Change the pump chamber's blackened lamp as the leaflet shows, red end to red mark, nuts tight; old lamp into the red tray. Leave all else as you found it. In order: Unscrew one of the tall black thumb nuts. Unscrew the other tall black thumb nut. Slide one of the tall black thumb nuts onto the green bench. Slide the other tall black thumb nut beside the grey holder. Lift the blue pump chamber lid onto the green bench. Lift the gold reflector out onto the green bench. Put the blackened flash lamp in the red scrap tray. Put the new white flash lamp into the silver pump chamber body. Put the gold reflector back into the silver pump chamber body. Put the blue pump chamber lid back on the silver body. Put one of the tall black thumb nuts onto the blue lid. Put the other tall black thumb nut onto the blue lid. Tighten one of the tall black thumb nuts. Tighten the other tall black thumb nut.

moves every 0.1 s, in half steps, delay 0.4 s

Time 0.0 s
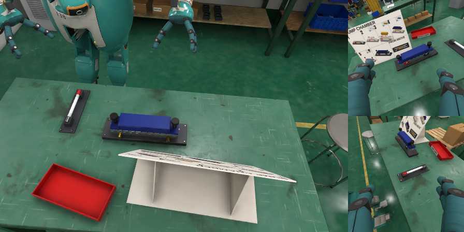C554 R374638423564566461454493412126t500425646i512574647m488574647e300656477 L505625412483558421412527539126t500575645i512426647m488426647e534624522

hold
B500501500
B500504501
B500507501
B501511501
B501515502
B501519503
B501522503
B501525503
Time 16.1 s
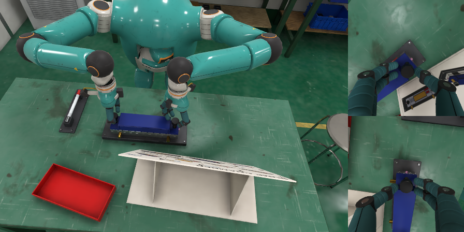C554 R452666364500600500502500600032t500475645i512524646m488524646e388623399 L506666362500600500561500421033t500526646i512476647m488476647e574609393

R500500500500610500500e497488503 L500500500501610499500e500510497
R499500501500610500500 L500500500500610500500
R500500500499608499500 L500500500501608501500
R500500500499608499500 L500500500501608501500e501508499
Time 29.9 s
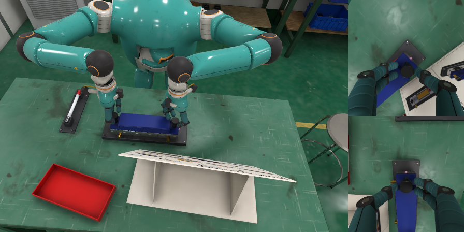C554 R452665364500600500523500597033t500474646i512524647m488524647e388623400 L506665361500600500543500410032t500525645i512476646m488476646e574609392

R500500500499608499500 L500500500500610500500
R500498500499610499500e499488504 L500498500500610500500e500508497
R500500500500610500500 L500500500501608499500
R500500500500608500500 L500500500501608499500
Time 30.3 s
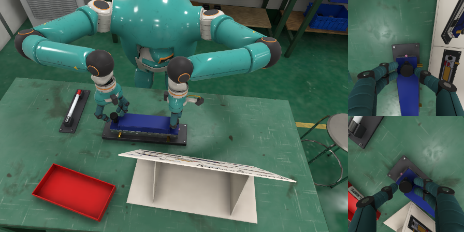C554 R452665364500600500587500549033t500474646i512524647m488524647e388621400 L506665361499600500462500408032t500525645i512476646m488476646e575613391

R500500500500608500500e500488503 L500500500501610501500
R500500500499610499500 L500500500501610501500
R500500500499610499500 L500500500500608500500e499504499
R500500500501608499500 L500500500500608500500
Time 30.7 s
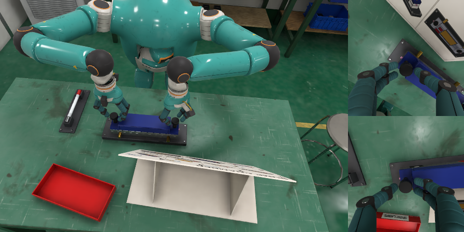C554 R452665364500600500595500468033t500474646i512524647m488524647e388619400 L506665361500600500406500466032t500525645i512476646m488476646e574615391

R500498500501608499500e499486504 L500500500500610500500
R500500500500610500500 L500500500500610500500
R500502500500610500500 L500500500501608499500
R500502500499608499500e497488506 L500502500501608499500
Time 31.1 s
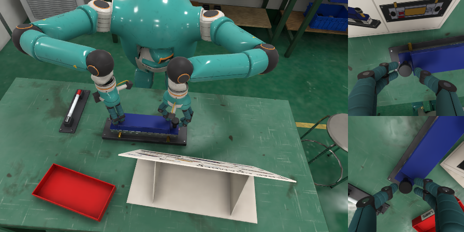C554 R452665364500600500549500413033t500474646i512524647m488524647e388617401 L506665361500600500407500538032t500525645i512476646m488476646e574617390

R500500500499608499500 L500500500501610501500
R500498503500610500500 L500500500501610501500e499504499
R500498500500610500500t500505500i500496500m500496500 L500500500500608500500t500497500i500504500m500504500
R500500500500608500500t500506500i500495500m500495500 L500500500500608500500t500493500i500507500m500507500
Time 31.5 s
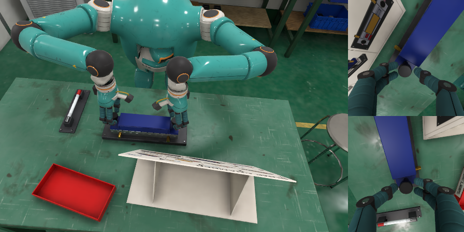C554 R452666364500600500459500409033t500474646i512524647m488524647e388614402 L506665361501600500476500597032t500525645i512476646m488476646e574620389

R500502500500600500500t500506500i500495500m500495500 L500500500501602499500t500497499i500503499m500503499
R500500500500562500500t500506500i500495500m500495500 L500500500501562499500t500499500i500502500m500502500
R500500500500522500500t500501499i500495500m500495500 L500500500500522500500i500504500m500499500
Rt500504498i500498499m500498499 Lt500501501
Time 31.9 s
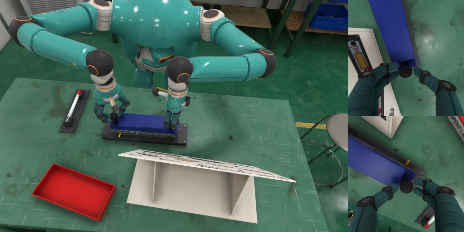C554 R452665364500600500408500460029t500477646i512523647m488522647e388612403 L506665361500600500547500588029t500524645i512478646m488477646e574621389

Rt500510496i500495498m500495498 Li500504500
R500500500500492500500t500516494i500491496m500491496e501494501 L500500500500492500500t500496499i500502499m500503499
R500498500500454500500t500517493i500489496m500490496e499500501 L500500500500452500500t500491497i500504498m500506498
R499498499500412500500t500516494 L500500500500412500500t500493498i500503499m500505499e499490501
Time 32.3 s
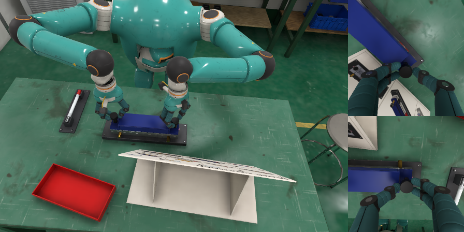C554 R452665364500600500400500497022t500480646i512518647m488518647e388611403 L506665361500600500577500564024t500522645i512483646m488480646e574622389

R499498499500394500500 L500498500500394500500i500504499m500505499
R499498499500392500500 L500500500497390500500t500494498i500505498m500506499
R499498499500392500500m500490497e499508499 L500500500499390499500t500492497i500507497m500508498
R500498497500392500500 L500498500500392500500t500491496i500508497m500509497e500486503
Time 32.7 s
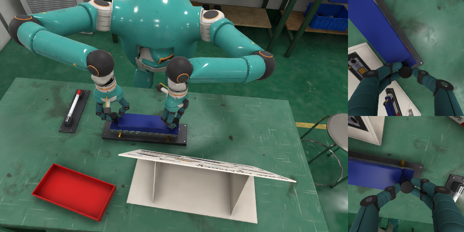C554 R452665364500600500404500473019t500482645i512518646m488517646e388611403 L506665361500600500558500581020t500520645i512484646m488481646e574622389

R500498497500390500500 L501498501500392500500t500490496i500509497m500510497
R500498497500390500500 L501500501499390501500t500489496i500510497m500511497
R501498499500390500500 L503498503500390500500m500511496
R503498497499392499500e500508497 L501498504500392500500e501488504
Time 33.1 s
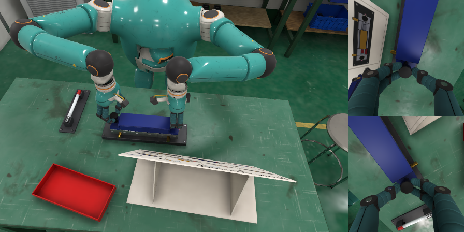C554 R452665365500600500455500411019t500481645i512518646m488517646e388613402 L506665361501600500479500598019t500519645i512484646m488481646e574620389

R503498497499392499500 L501500504500392500500i500510496
R501498499499390501500 L501498504500390500500
R504498499499390501500e503508497 L500498506500390500500e501484504
R504498499500390500500 L500498506500392500500
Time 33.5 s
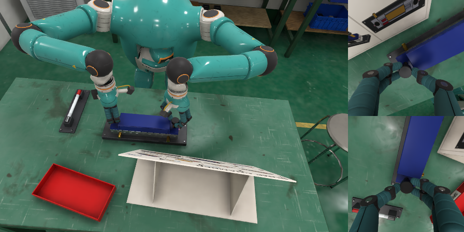C554 R452665365500600501545500411019t500481646i512517646m488517646e387617401 L506665361500600500409500541019t500519644i512484646m488482646e574617390

R503498500500390500500 L499498507500392500500
R503498500500390500500e503506497 L499498507500392500500
R503498500500390500500 L499498507500392500500
R504498501500392500500 L496500507500392500500e499484504
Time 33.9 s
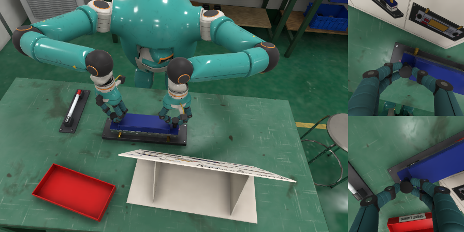C554 R452665364500600500593500464019t500481646i512517646m488517646e387618401 L506665361500600500405500470019t500519645i512485646m488482646e574615390

R504498501500392500500 L496500507499392501500e499484504
R504498501500390500500 L496498504499390501500e499484504
R503498500500390500500 L496498504501390501500t500487495i500508497m500508497
R501498501500390500500 L496498504500392500500
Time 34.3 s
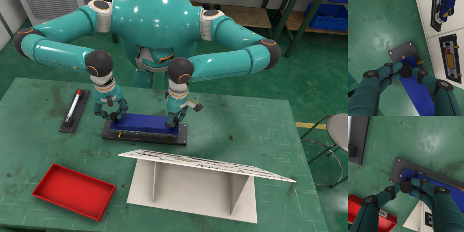C554 R452665364500600500584500554019t500481646i512517646m488517646e388621400 L506665361500600500468500405019t500520645i512485646m488483645e575612392

R501498501500390500500e503504497 L494500503500392500500
R501498501501390501500t500512496i500492498m500493498 L494498503499392501500t500490497i500506498m500506498
R501498501501390501500t500504499i500497499m500497499 L496498501499390501500t500497499i500502499m500502499e497482506
R500498503500398500500t500499500i500501500m500501500 L496500501500398500500t500501500i500499500m500499500
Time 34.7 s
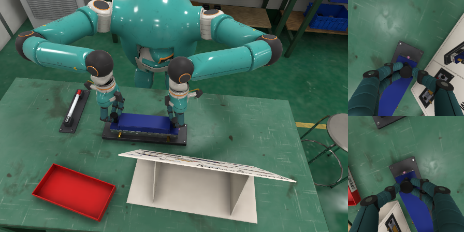C554 R452665364500600500517500599019t500481646i512517646m488517646e388623400 L507665361500600500549500413019t500520645i512486645m488483645e575609392

R499498501500438500500t500498500i500502500m500502500 L496500501500438500500t500502500i500498500m500498500
R500500500500478500500t500497500i500503500m500503500 Lt500503500i500496500m500497500
R500500500t500497500i500504500m500504500 L500500500500496500500m500497500
Rt500496500i500504500m500505500
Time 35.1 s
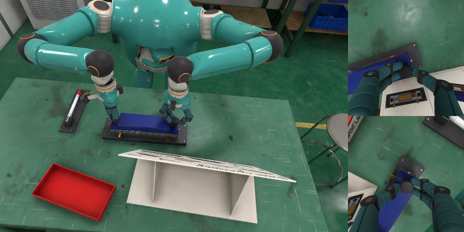C554 R452665364500600500440500580021t500480646i512519647m488518647e389625399 L506665361501600500597499475021t500522645i512485645m488482645e574606393

Ri500503500
Rt500498499 Li500495501m500498501
R500500500500508500500i500501500 L500500500500508500500m500497501
R500500500500546500500 L500500500501548501500t500501500i500496501
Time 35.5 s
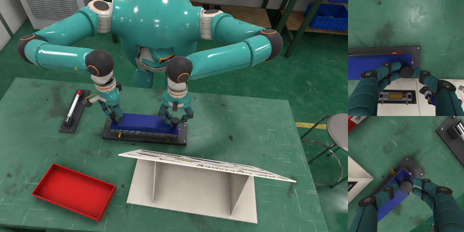C554 R452665364500600500432500573029t500476646i512522647m488522647e388625399 L506665361501600500599499485027t500525645i512482646m488479645e574606393

R500500500500588500500e497490503 L500500500501588501500
R500500500500606500500 L500500500500604500500i500498500
R500500500500608500500 L500500500500608500500i500499500
R500500500500610500500e499490501 L500500500500610500500e500508497
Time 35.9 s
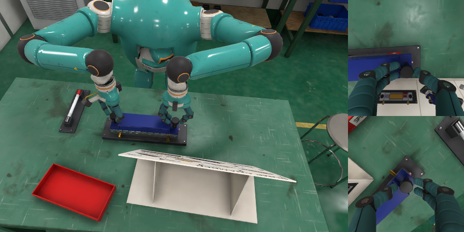C554 R452665364500600500444500583033t500474645i512524647m488524647e388625399 L506665361500600500595500469031t500525645i512477646m488477646e574607393

R500500500500610500500 L500500500500610500500
R500500500499608499500 L500500500500608500500m500499500
R500500500499608499500e496492504 L500502500501608499500
R500500500500610500500 L500500500501610499500
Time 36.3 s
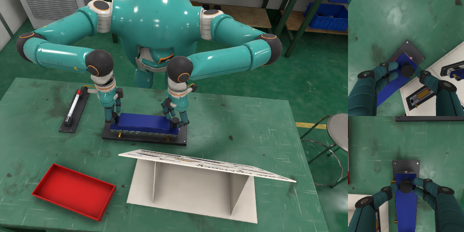C554 R452665364500600500523500597033t500474645i512524647m488524647e388623400 L506665361500600500543500410032t500526645i512476647m488476646e574610392

R500500500500610500500 L500500500501610501500
R500500500500608500500e499486504 L500500500501608501500e501506499
R500500500500608500500 L500500500500608500500
R500500500499610499500 L500500500500610500500
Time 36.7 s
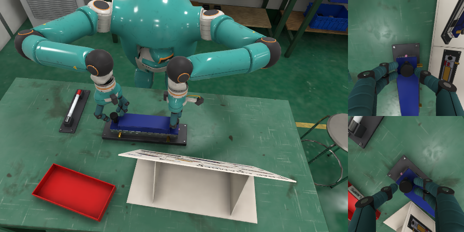C554 R452665364500600500582500558033t500474645i512524647m488524647e388621400 L506665361500600500472500404032t500525645i512476647m488476646e574612392

R500500500499610499500 L500500500500610500500
R500500500500608500500e499486504 L500498500500608500500
R500500500500608500500 L500500500501608499500
R500500500499610499500 L500500500501610499500e499504499
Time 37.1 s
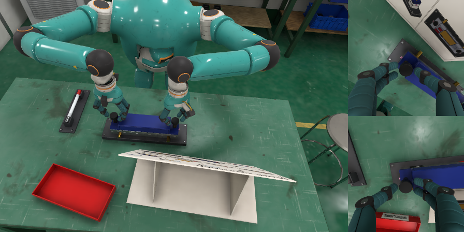C554 R452665364500600500595500468033t500474645i512524647m488524647e388619401 L506665361500600500406500466033t500525645i512476647m488475646e575615391

R500500500499610499500 L500500500501610501500
R500500500501608499500e499488504 L500500500501608501500
R500500500501608499500 L500500500500608500500
R500498500500610500500 L500500500500610500500
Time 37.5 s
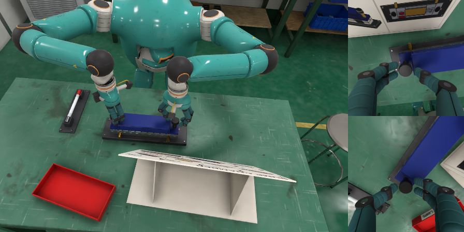C554 R452665364500600500539500408033t500474645i512524647m488524647e388616401 L506665361500600500412500547033t500525645i512476647m488475646e574617390

R500500500500610500500 L500500500501610499500
R500500500499608499500e500484506 L500500500501608499500e499504496
R500500500499608501500t500503500i500496500m500496500 L500500500500608500500t500497500i500504500m500504500
R501498501500610500500t500510500i500495500m500495500 L500500500500610500500t500490500i500505500m500510500
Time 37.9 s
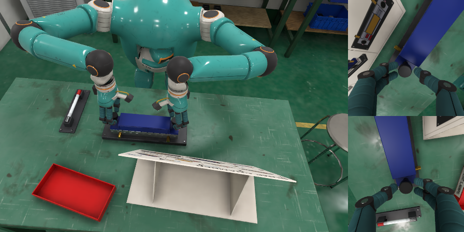C554 R452665364500600500458500409033t500474645i512524647m488524647e388614402 L506665361500600500476500597033t500525645i512476647m488475646e574620389

R501500501500602500500i500495500m500495500 L500502500501602499500i500505500m500506500
R499500499500562500500t500504500i500495500m500495500 L499500499501562499500t500496500i500505500m500505500
R499502499t500499500i500495500m500495500 L499500499501522501500t500501500i500505500m500499500
R499502499500504500500t500503499i500498499m500498499 Lt500496498i500501499m500503499
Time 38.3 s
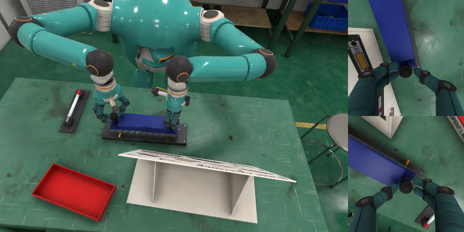C554 R452665364500600500405500470027t500478645i512521647m488522647e388611403 L506665361500600500556500583026t500522645i512479647m488479647e574622389

Rt500510497i500495498m500495498 Lt500489496i500504498m500507498
Rt500516494i500492497m500492497 Lt500484495i500508497m500510497
R500500500500492500500t500517493i500490496m500490496 L500500500499492499500t500483494i500509497m500512496
R499500499500454500500i500489496m500489496e499498501 L499500499499452499500
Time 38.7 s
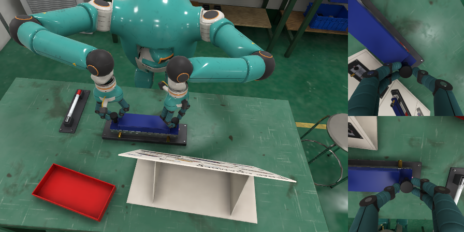C554 R452665364500600500400500498022t500479646i512518647m488518647e388611403 L506665361500600500577500564022t500521646i512483646m488481647e574623389

R497500500500412500500 L499500499500412500500
R499500499500394500500 L499500499499394501500t500486495i500507498m500511497e504488504
R499500499500390500500m500490497 L500500500499390501500t500485494i500508497m500512496
R499500499500390500500 L500500500500390500500
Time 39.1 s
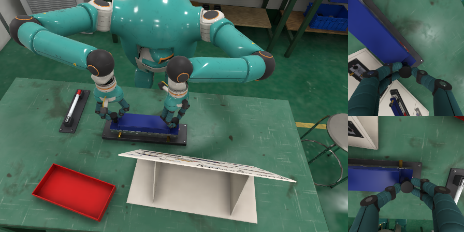C554 R453665364500600500402500482019t500482645i512518646m488518646e388611403 L506665362501600500566500575019t500519645i512484646m488482647e574622389

R500500497500392500500e500508497 L501500499500392500500m500513495
R500500497500392500500 L503500500500392500500
R500500497500390500500 L501500501500390500500
R500500497500390500500e500510497 L501500501500390500500e501486504
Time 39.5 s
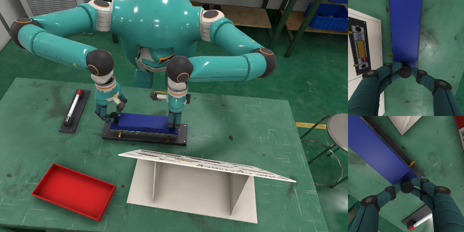C554 R452665365500600500446500416019t500482645i512518646m488517646e388614402 L506665361500600500490500599018t500518645i512484646m488481647e574620389

R501500496500390500500 L503500503500392500500
R503498497500390500500 L503500503500392500500
R503498497500392500500e504506496 L501500504501390499500
R504500499500392500500 L503500506500390500500
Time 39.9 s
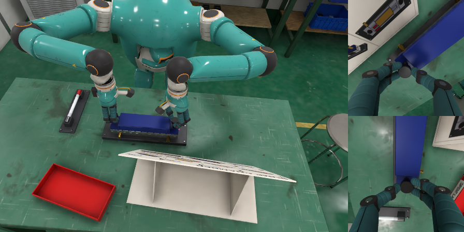C554 R452665365500600500526500403019t500481645i512518646m488517646e387616402 L505665361500600500419500559018t500518645i512484646m488481647e574618390

R504500499500390500500 L501500507500392500500
R504498499500390500500 L501500507500392500500e501488504
R504498499500390500500e501504499 L499500507500392500500
R504498501500390500500 L499500507500392500500
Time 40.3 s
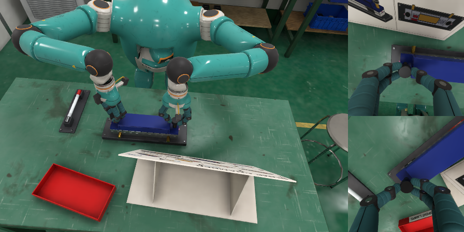C554 R452665364500600500589500454019t500481645i512517646m488517646e387618401 L506665360500600500402500480018t500518645i512484646m488481646e574615390

R504498501500390500500 L497500508501390501500
R504500501500390500500 L497500508501390501500
R504498501500390500500e503506497 L496500507500392500500e500482506
R503498503500390500500 L496500507500392500500e496482504
